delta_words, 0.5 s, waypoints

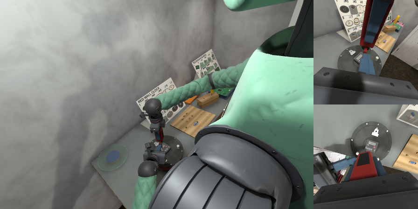R -91 652 570, -1 100 0, 22 0 98, 42. L -98 703 519, 20 42 88, 98 0 -22, 0. Base. Camera 888, -10 60 79, 99 16 0

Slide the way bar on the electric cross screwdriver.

R left 3 up 1 near 14 close 10 L right 0 tipaway 0 B500500500
